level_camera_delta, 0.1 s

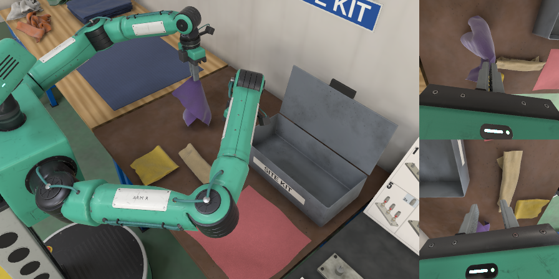R 66 784 810, -14 98 15, -67 2 -74, 40. L -67 746 1048, 7 99 -8, 54 -11 -84, 3. Base. Camera 1012, -1 71 70, 100 2 0

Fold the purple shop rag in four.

R500500500 L484515520499505498503 B500500500
